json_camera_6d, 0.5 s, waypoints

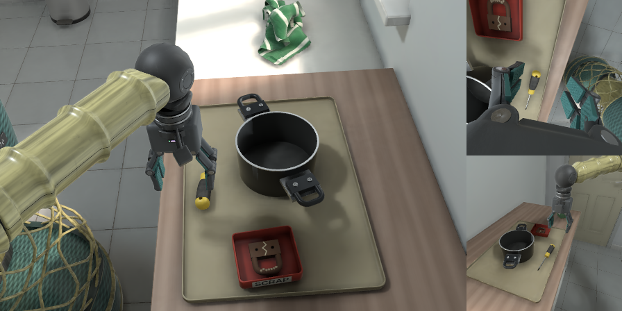R -87 36 928, 6 68 73, -100 1 7, 79. Camera 836, -5 -68 -73
{"arm": {"position": [-0.087, 0.036, 0.928], "rotation": [-0.039, 0.735, -0.677, -0.998, 0.012, 0.070], "gripper": 0.079}}

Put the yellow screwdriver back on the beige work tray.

{"arm": {"position": [-0.107, 0.046, 0.871], "rotation": [-0.038, 0.733, -0.680, -0.998, 0.007, 0.063], "gripper": 0.080}}
